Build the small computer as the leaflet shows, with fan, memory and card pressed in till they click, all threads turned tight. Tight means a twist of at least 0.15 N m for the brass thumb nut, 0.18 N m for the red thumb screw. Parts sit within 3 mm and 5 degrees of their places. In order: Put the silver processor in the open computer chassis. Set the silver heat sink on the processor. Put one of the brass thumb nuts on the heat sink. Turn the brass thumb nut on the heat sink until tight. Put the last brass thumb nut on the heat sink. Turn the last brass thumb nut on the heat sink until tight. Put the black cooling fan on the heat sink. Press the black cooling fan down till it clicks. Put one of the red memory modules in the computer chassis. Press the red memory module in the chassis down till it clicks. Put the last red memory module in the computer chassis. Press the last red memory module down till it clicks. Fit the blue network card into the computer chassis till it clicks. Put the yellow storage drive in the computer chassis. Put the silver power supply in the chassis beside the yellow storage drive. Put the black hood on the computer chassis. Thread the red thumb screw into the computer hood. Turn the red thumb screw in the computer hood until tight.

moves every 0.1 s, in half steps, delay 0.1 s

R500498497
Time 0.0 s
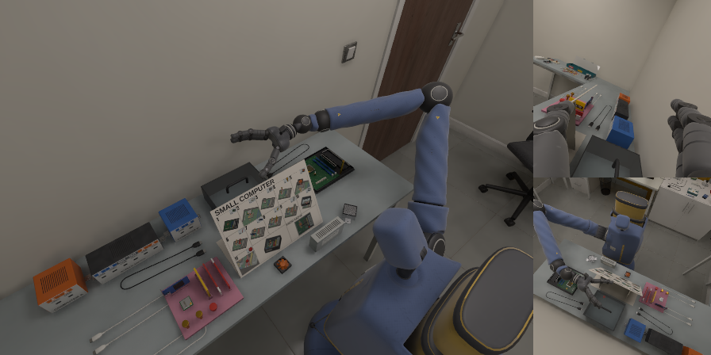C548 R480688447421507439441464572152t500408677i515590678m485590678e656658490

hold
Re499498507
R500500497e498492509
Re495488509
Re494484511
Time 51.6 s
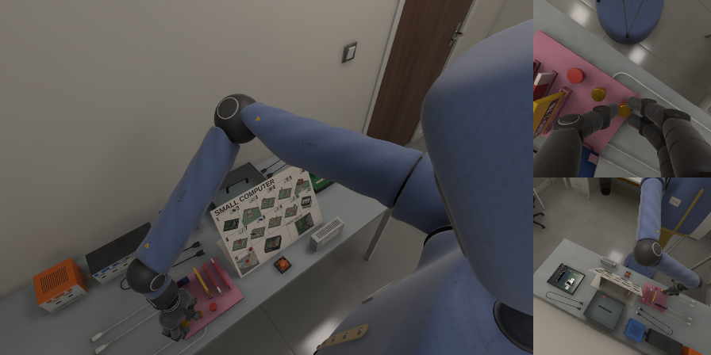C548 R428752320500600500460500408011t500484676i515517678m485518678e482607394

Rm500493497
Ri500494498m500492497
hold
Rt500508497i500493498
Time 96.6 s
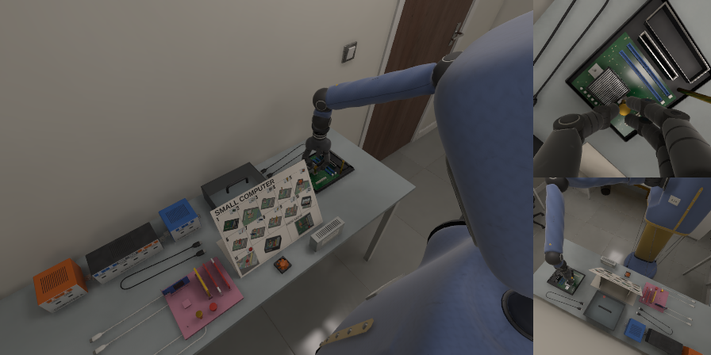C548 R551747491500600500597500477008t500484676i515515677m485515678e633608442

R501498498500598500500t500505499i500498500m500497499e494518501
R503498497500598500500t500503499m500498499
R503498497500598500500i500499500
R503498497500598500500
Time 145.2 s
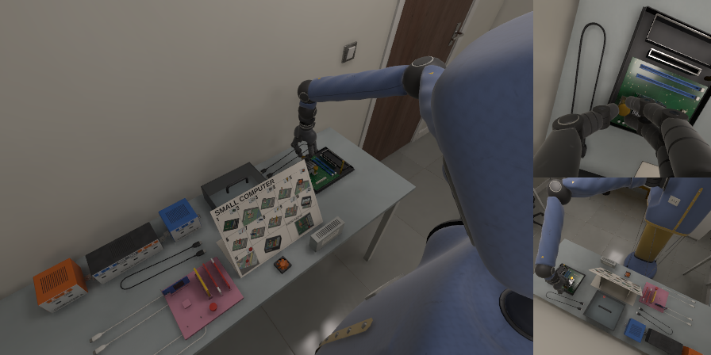C548 R538748509500600501581500441008t500483676i515514678m485514677e614613446

R501496496500600500500
R503496497500598500500
R502496494500598500500e493522499
R502496494500598500500
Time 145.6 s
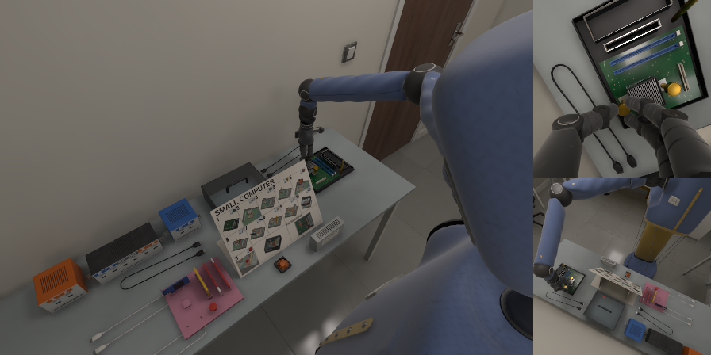C548 R538747509500600500508500400008t500483676i515514678m485514677e616618445

R502496494500596500500
R502496494500596500500
R501496493500598500500
R501496493500598500500
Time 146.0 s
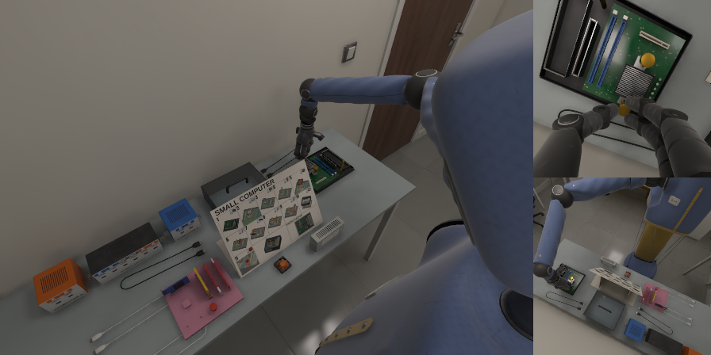C548 R539747509500600500438500421008t500483676i515514678m485514677e618622444

R501496493500596500500e494520498
R501496493500596500500
R499496492500596500500
R498496493500596500500
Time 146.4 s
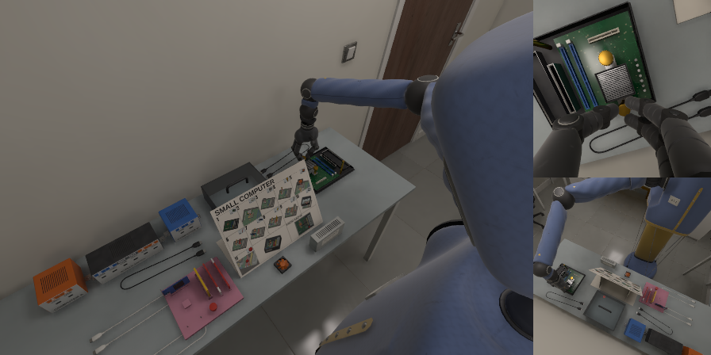C548 R539747509500600500401500483008t500484676i515514678m485515678e619626443

R498496493500598500500
R498496493500598500500e488518498
R498496493500596500500
R497496495503596500500
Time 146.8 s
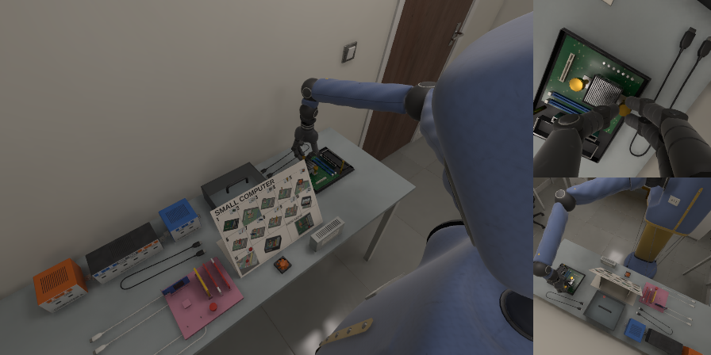C548 R539747508500600500416500554008t500484676i515514678m485515678e620630442

R497496495503598500500
R497496495500598500500
R498496496499598502500e488516498
R498496496502596501500
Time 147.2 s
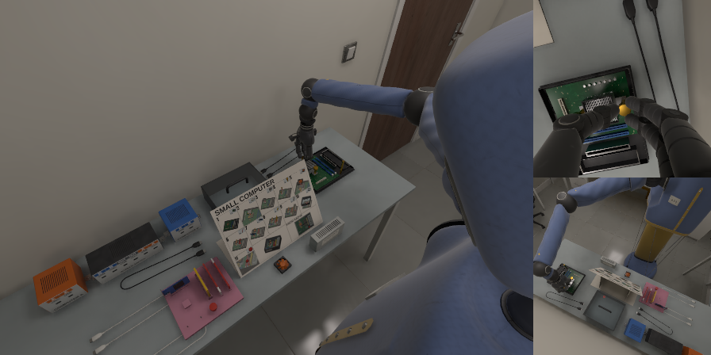C548 R539747508500600500474500597008t500484676i515514678m485515678e620634441

R498496496503578500500
R498496496500554500500
R500496497500528500500
R500496497500510500500
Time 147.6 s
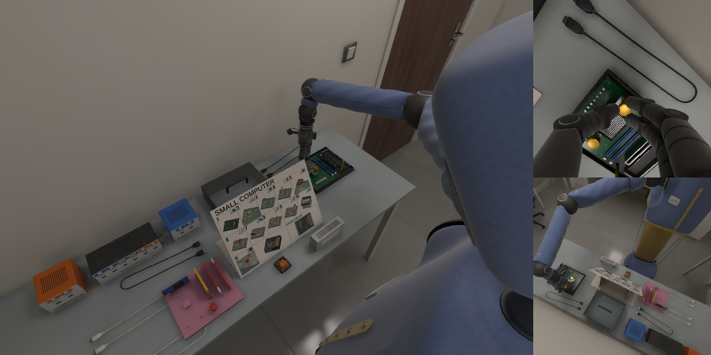C548 R538747508500600500532500595008t500485676i515515678m485516678e620637440

Rt500506497
Rt500504499i500495499m500496499
Ri500496499
R501494496500496500500t500502499i500498499m500498499
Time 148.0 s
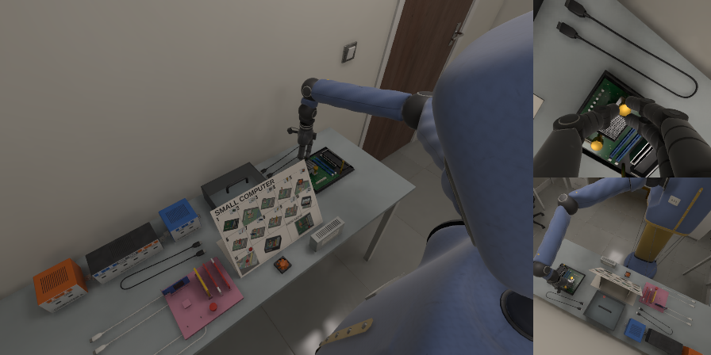C548 R538747508500600500536500593009t500484676i515515678m485516678e620637440

R501494496500492500500t500500499i500500499m500501500
R501494496500478500500t500498500i500502500m500502500e492484507
R501492496500458500500t500497500i500503500m500503500e492472509
R501492498500436500500t500496500i500503500m500504500e491476508
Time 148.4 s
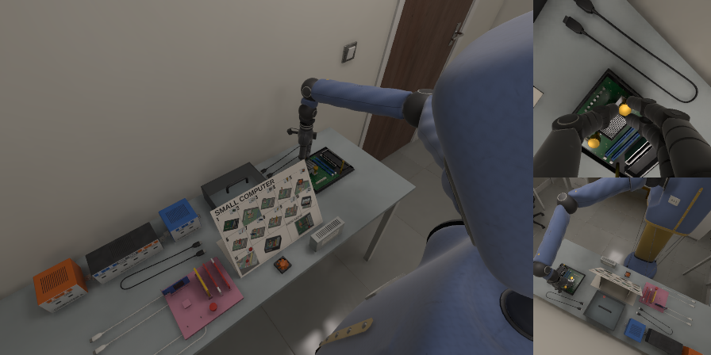C548 R538747508500600500524500597012t500483676i515517678m485517678e620635441

R503496497500418500500t500495500i500505500m500505500e489486507
R501496498500408500500t500496500m500503500
R501496498500406500500m500502500
R501496498500404500500
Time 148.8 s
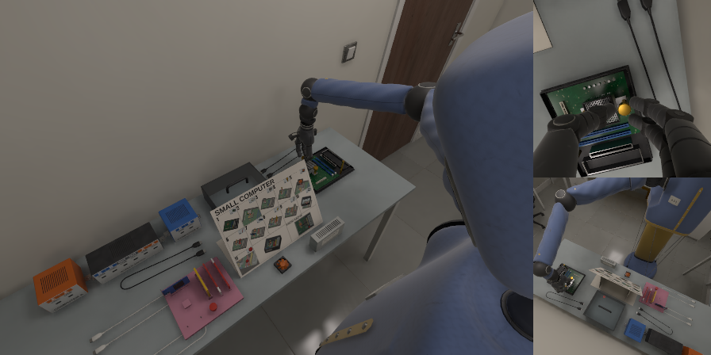C548 R539747508500600500462500593021t500478676i515522679m485521678e620630442

R501496498500406500500t500499500e491484505
R501496498500406500500
R501494498500406500500
R501496498500404500500
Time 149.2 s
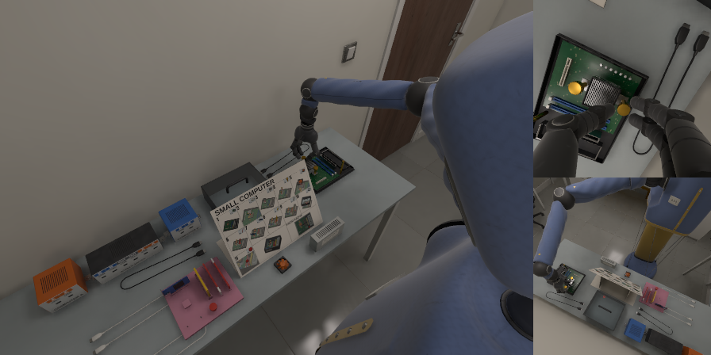C548 R539747508500600500415500553023t500477676i515522679m485522678e620626443

R500496500500402500500
R500496500500402497500e479484506
R498496499501402498500
R497494497500402500500
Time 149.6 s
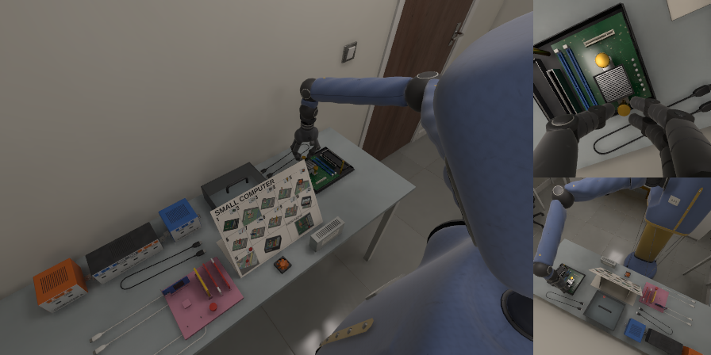C548 R539747509500600500402500481023t500477676i515522679m485522678e619623444

R501496498500402500500e484482507
R498496499500400500500
R497494500500400500500
R497496497500402500500
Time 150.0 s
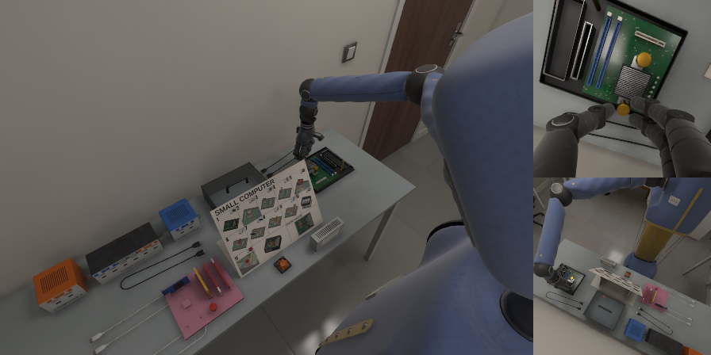C548 R539747509500600500449500414023t500477676i515522679m485522678e617618445

R497496497501402498500
R498496496501400498500e475478508
R497494497500400500500
R500494497500402500500
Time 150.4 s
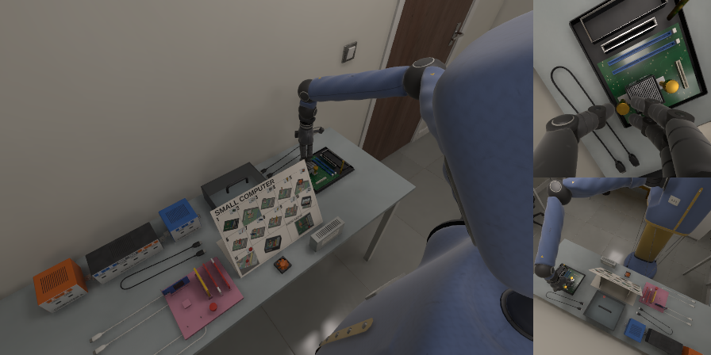C548 R538747509500600500522500403023t500477676i515522679m485522678e615613446

R498498496498404499500
R498496496500408500500e483498505
R497496495500414500500
R501496496500412500500
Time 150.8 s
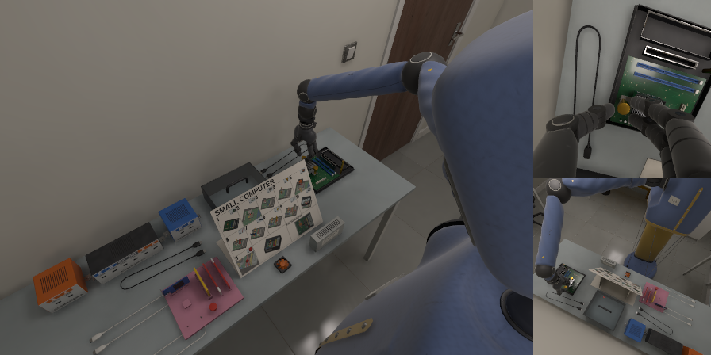C548 R538747509500600500581500441023t500477676i515522679m485522678e613609446

R498494496500406500500
R499496494500400500500
R499496494500396500500e476476504
R501496496500396500500
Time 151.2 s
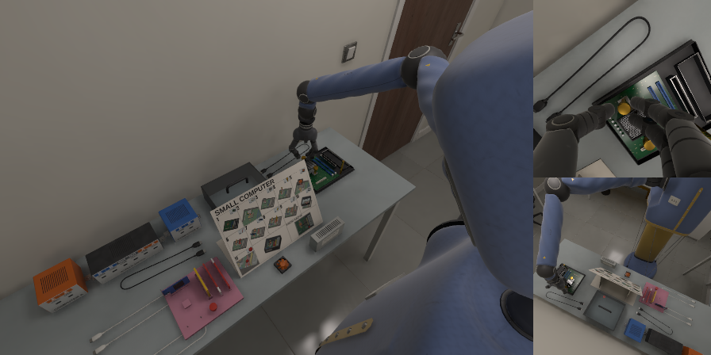C548 R538747508500600500600500510023t500477676i515522679m485522678e611605447

R501494496500396500500
R502496494500416500500
R499500494500444500500
R500500497501472498500
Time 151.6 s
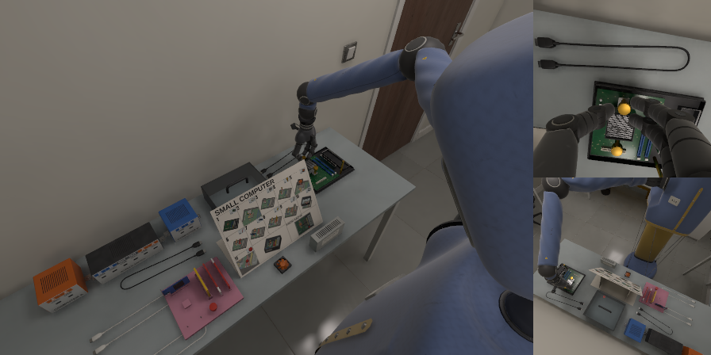C548 R538747508500600500571500570023t500477676i515522679m485522678e608599448

hold
R500496497500498500500
hold
hold
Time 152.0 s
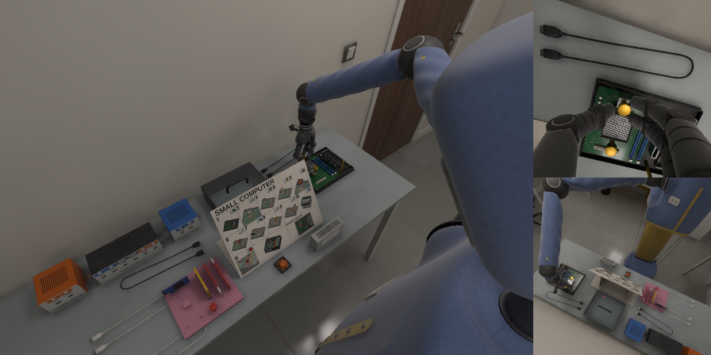C548 R538748508500600500565500576023t500477676i515522679m485522678e607598448

R501496496500506500500t500504500i500494499m500495500
R500496497500512500500
R500496497500520500500t500504500i500494499m500495500
R501496498502534501500t500504500i500495500m500495500
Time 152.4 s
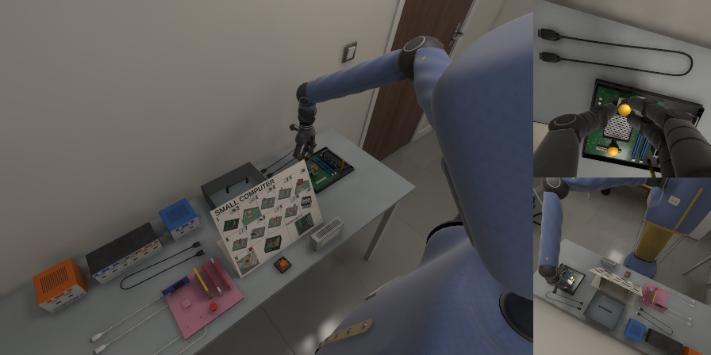C548 R538747508500600500569500572016t500480676i515518678m485518678e607599448

R501496498502564501500t500504500i500501500m500495500
R498496499500590500500t500504500i500501500
R498498499500600500500t500501499i500499499m500499499e500532497
R498498499500600500500t500503498i500494498m500497498
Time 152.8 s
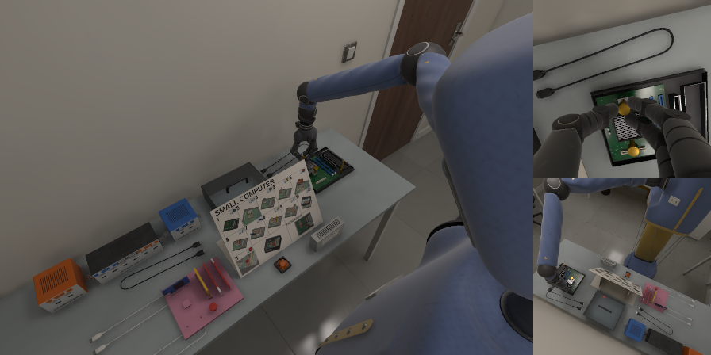C548 R538747508500600500596500527011t500483677i515517678m485515679e610603447

R500496500500600500500t500506497i500492498m500495497
R501498498500602500500i500494498
R501496498502602501500m500496499
R501496498502602501500i500496499
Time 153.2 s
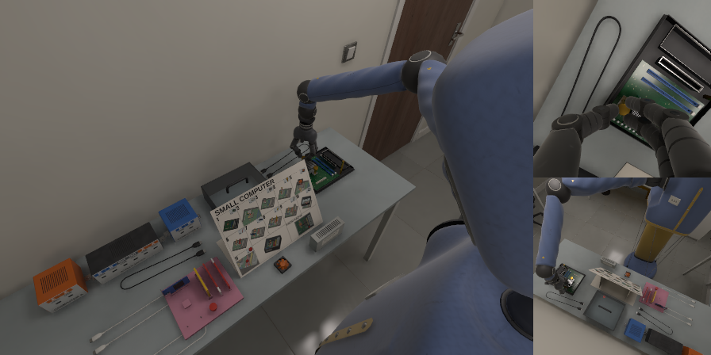C548 R538747509500600500588500452007t500484676i515514677m485513677e612608447

R503498497500602500500e496526499
R503498497500602500500
R503498497500600500500t500506498
R503498497500598500500
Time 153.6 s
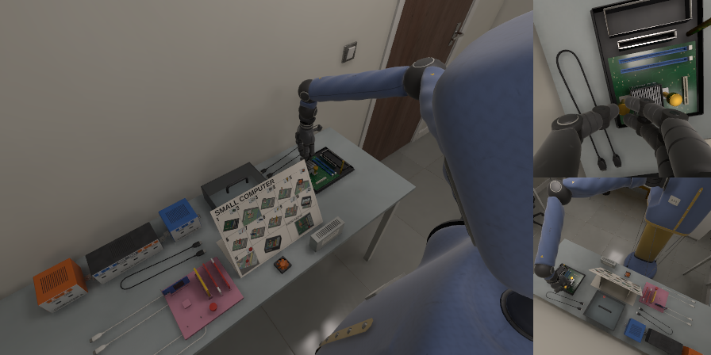C548 R538747509500600500538500407007t500484676i515514677m485513677e615613446

R504498495500598500500t500505499i500497499m500498500
R502498494500598500500t500503499i500498499m500499500
R502498494500596500500e493522499
R502498494500596500500
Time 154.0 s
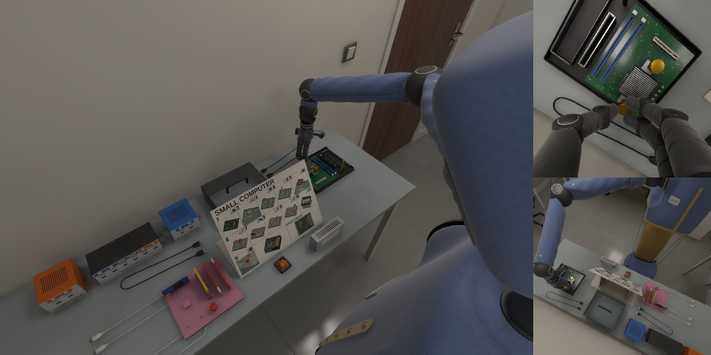C548 R539747509500600500456500410007t500483676i515513677m485513678e617619445

R502498494500596500500
R502498494500596500500
R501498493500598500500
R501498493500598500500e491524498
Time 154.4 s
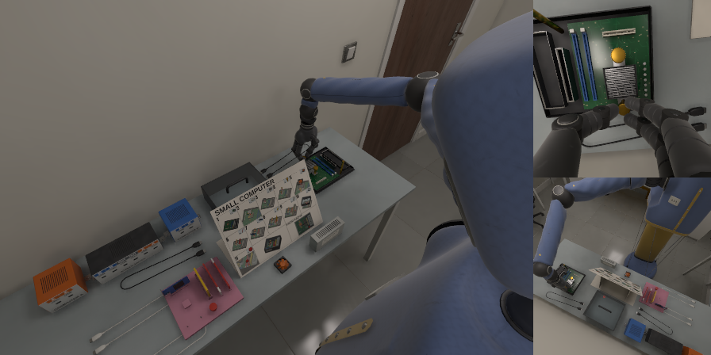C548 R539747509500600500407500463007t500484676i515513677m485514678e619623444

R501498493500596500500i500499500
R499498492500596500500
R498498493500598500500m500497499e493520497
R499500494500596500500
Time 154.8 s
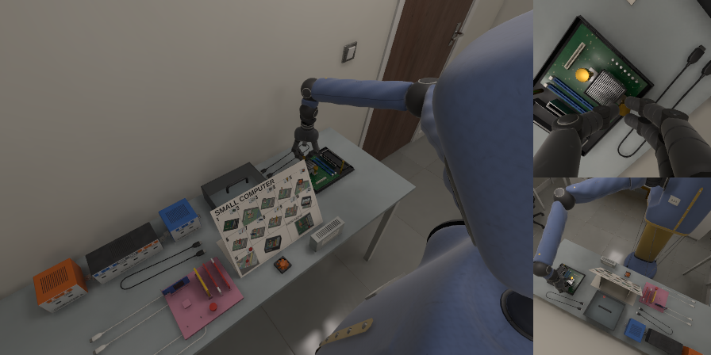C548 R539747508500600500406500535007t500484675i515513677m485515678e620627443

R498498493500596500500
R497498495500596500500
R498500496500596500500m500495498
R498498496502598501500e490518500
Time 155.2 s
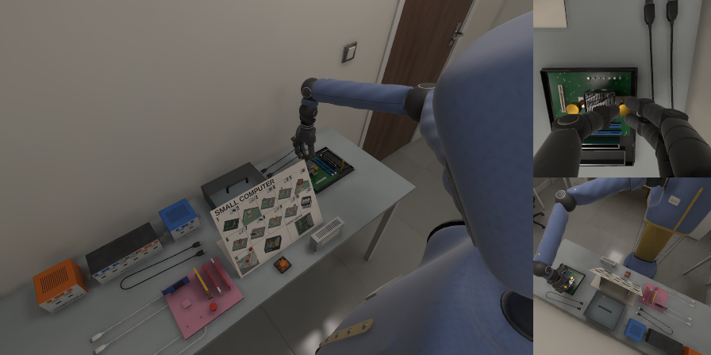C548 R539747508500600500454500589007t500485675i515514677m485515678e620631442

R498500496502598501500
R498498496500596500500
R498498496500578500500
R498500496500554500500
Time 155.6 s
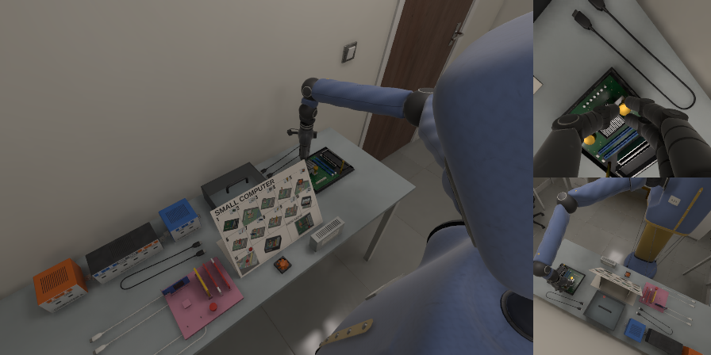C548 R538747508500600500524500597007t500485675i515514677m485515678e620634441

R500498497500530500500i500498500
hold
hold
R501496496500494500500m500496499
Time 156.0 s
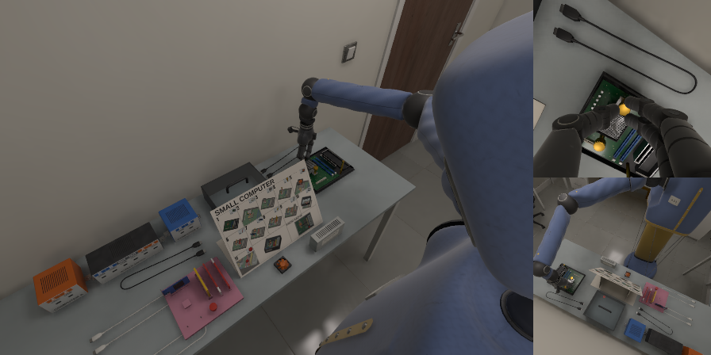C548 R538747508500600500542500591007t500485675i515513678m485515678e620636440

R501496496500488500500t500501500i500499500m500498500
R501496496501470498500t500499500i500500499m500501500
R501496496501450498500t500498500i500502500m500502500e491488505
R501496496500428500500t500497500i500503500m500504500
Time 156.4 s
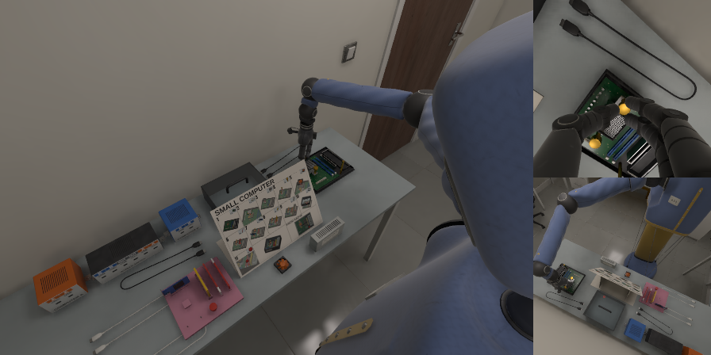C548 R538747508500600500527500596008t500484675i515515678m485514678e620636440

R501494496500410500500t500496500i500503500m500505500
R503496497498402499500t500496501i500506500m500506500
R501496498498402499500t500496501i500506500
R500496500500402500500t500497501e489484507
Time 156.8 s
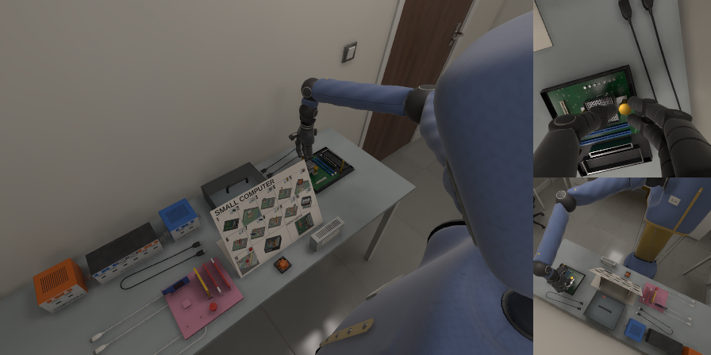C548 R539747508500600500461500592017t500480676i515520678m485520678e620632441

R501496498500402500500i500501500
R501494498500402500500t500498500
R501496498500404500500
R500494500500404500500t500499500e488484506
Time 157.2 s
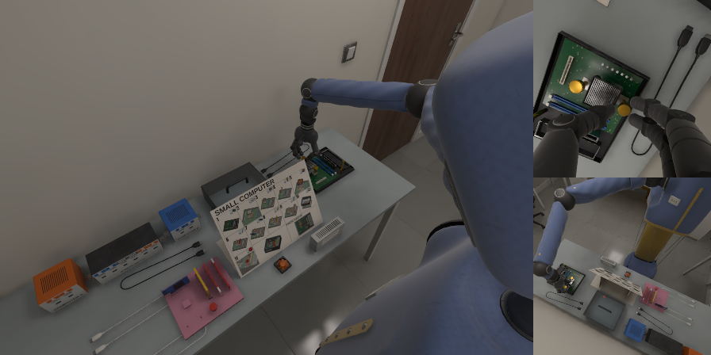C548 R539747508500600500409500541022t500477676i515522678m485522678e620628442

R500496500500402500500
R500496500500402500500
R500496497498402499500
R498496499500402500500e480482509
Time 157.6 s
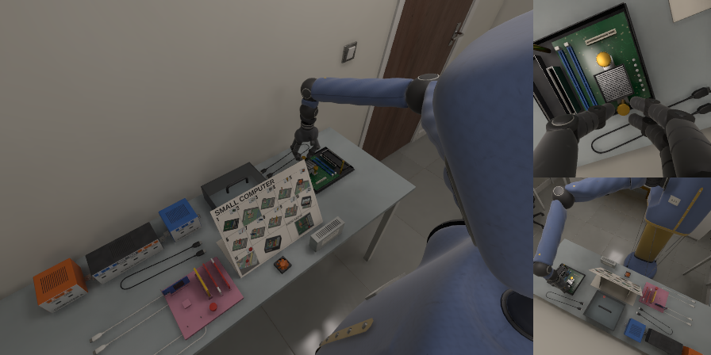C548 R539747509500600500405500469023t500477676i515522678m485522678e619624443

R497496500500402500500
R498496499501402498500
R497496497500404500500
R498494499500404500500
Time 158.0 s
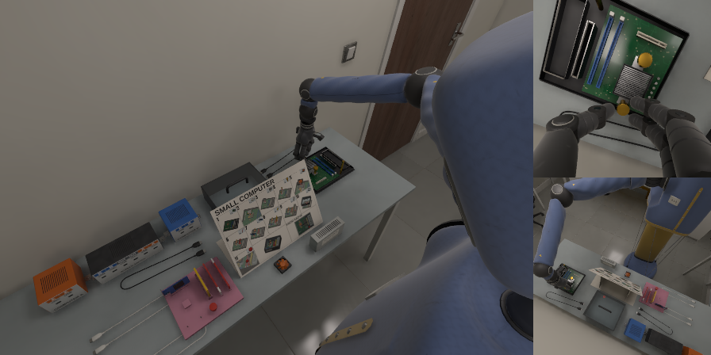C548 R539747509500600500451500413023t500477676i515522678m485522678e617620444

R500496497500402500500
R497496497500402500500e481478505
R497496497500402500500
R498494496500402500500
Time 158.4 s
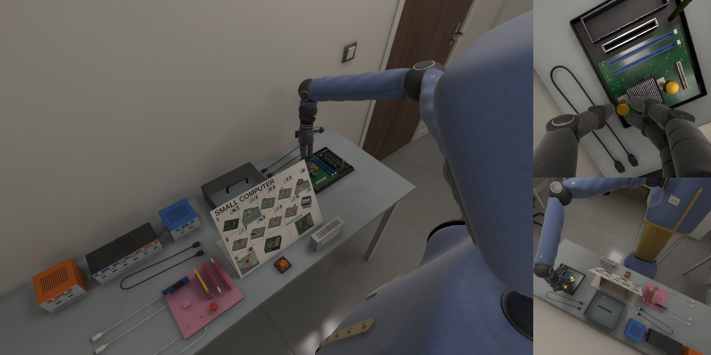C548 R538747509500600500523500403023t500477676i515522678m485522678e615615445

R499496494500404500500
R498494496500402500500
R498496496500398500500
R498496496500398500500e479478504
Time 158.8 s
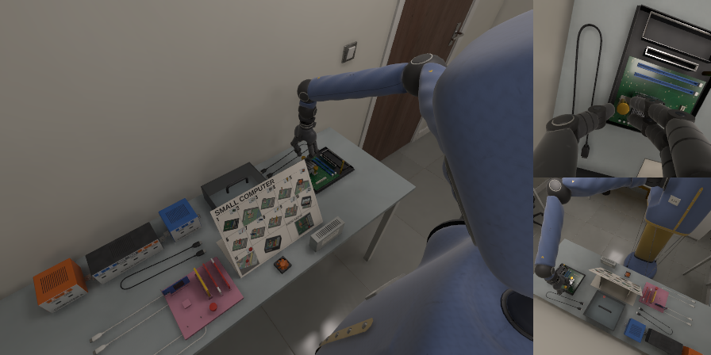C548 R538747509500600500583500445023t500477676i515522678m485522678e613611446

R499496494500398500500
R499494494500398500500
R499494494502398501500
R501496496500398500500
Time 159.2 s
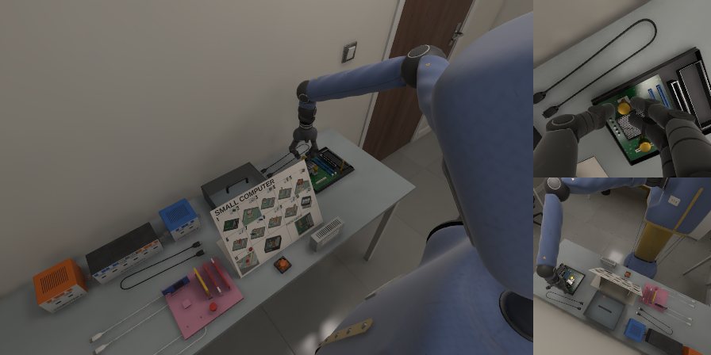C548 R538747508500600500600500510023t500477676i515522678m485522678e611605447

R501496496500398500500e475478503
R501498496500414500500
R501500496500442500500
R500500497500470500500
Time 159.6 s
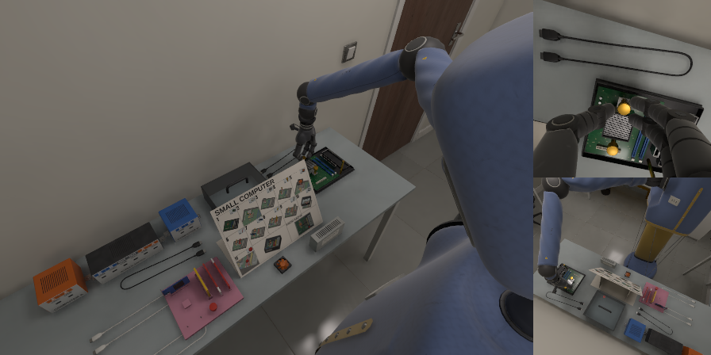C548 R538747508500600500568500574023t500477676i515522678m485522678e608599448

R501498496500490500500
hold
hold
hold
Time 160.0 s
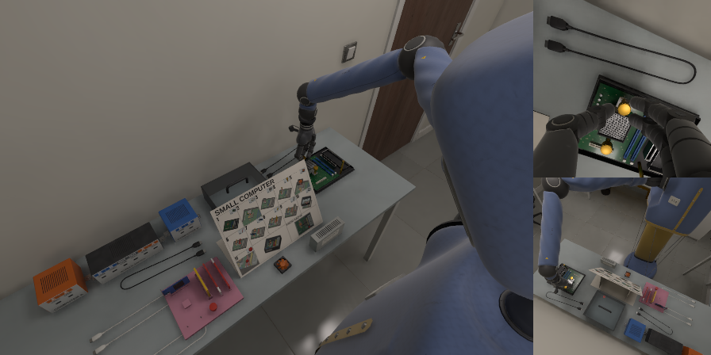C548 R538748508500600500557500582023t500477676i515522678m485522678e607598448

R500496497501504498500t500504500i500495500m500496500
R500496497501508498500
R498496499502520501500t500504500i500495500m500496500
R498496499502536501500t500504500i500495500m500495500
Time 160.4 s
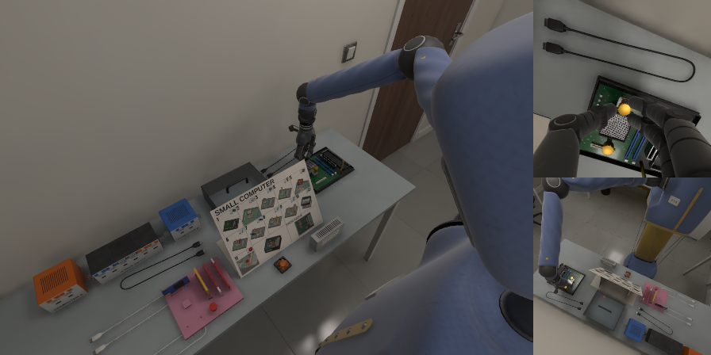C548 R538747508500600500561500579016t500480676i515518678m485519678e607598448

R500496497500564500500t500504500i500495500
R498496499500588500500t500504500i500499500m500495500
R498498499500600500500t500501499i500499499m500499499e498532499
R500498497500602500500t500503498i500497498m500498498
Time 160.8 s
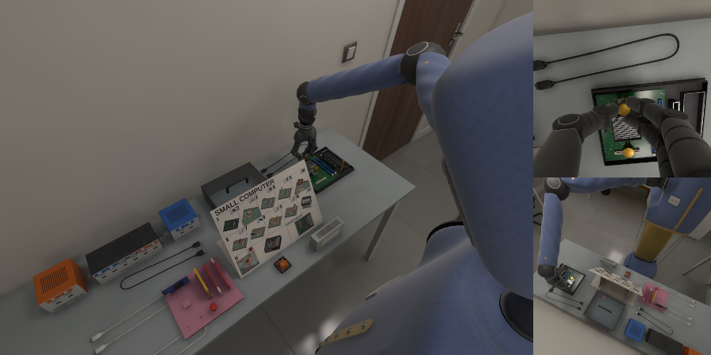C548 R538747508500600500593500537009t500483677i515515678m485515678e610602447

R500498497502602501500t500506497i500495498m500496498
R501496498502602501500m500495498
R503496497500602500500m500496499
R501498498500602500500
